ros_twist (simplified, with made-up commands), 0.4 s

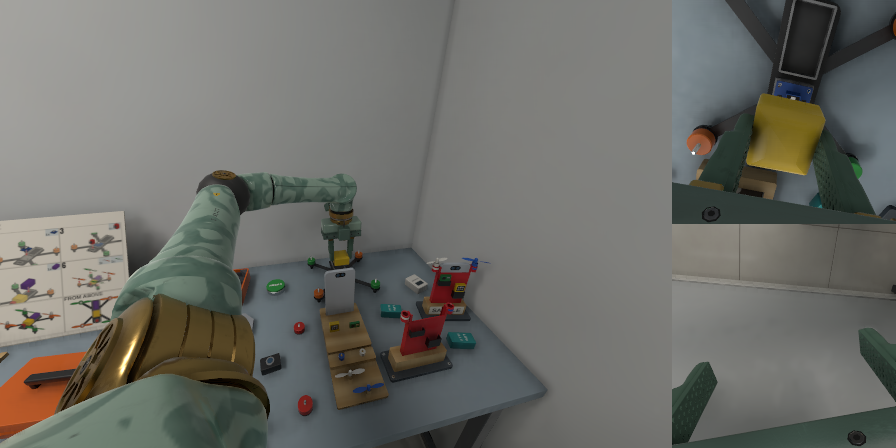R 398 -380 137, 0 0 -100, 0 100 0, 110. L 461 573 107, -1 -1 -100, 95 -31 -1, 45. Base. Head 60 26. Camera 157 79 501, 45 78 -44, 86 -50 0

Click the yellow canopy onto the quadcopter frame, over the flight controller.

right_twist: {linear: {x: 0.000, y: 0.000, z: 0.000}, angular: {x: 0.00, y: 0.00, z: 0.00}}
right_gripper: {position: 0.110}
left_twist: {linear: {x: 0.005, y: 0.001, z: -0.079}, angular: {x: 0.00, y: 0.00, z: 0.02}}
left_gripper: {position: 0.035}
cmd_vel: {linear: {x: 0.000, y: 0.000}, angular: {z: 0.000}}
head: {pan: 0.00, tilt: 0.00}
